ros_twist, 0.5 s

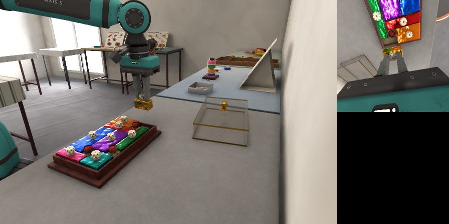R 412 283 938, 0 6 -100, -100 -6 0, 20. Camera 807 -220 1137, -47 79 -38, 86 51 -1

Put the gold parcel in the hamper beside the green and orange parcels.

twist: {linear: {x: 0.009, y: -0.012, z: -0.040}, angular: {x: 0.01, y: 0.00, z: 0.02}}
gripper: {position: 0.000}
